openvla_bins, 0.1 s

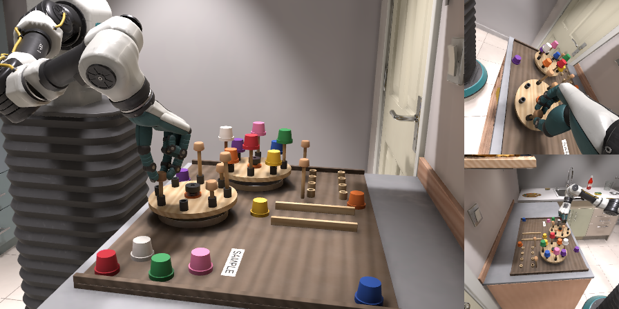R -125 31 816, -1 97 25, 66 -18 73, 12, tips 15 31 124, 24 58 125, 6 58 125, -10 42 56, -22 42 51. Base. Camera 350, 0 -96 -26

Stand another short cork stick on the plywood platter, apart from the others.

128 128 129 128 129 126 0 128 130 127 128 127 127 128 127 127 128 128 128 128 128 128 128 128 128
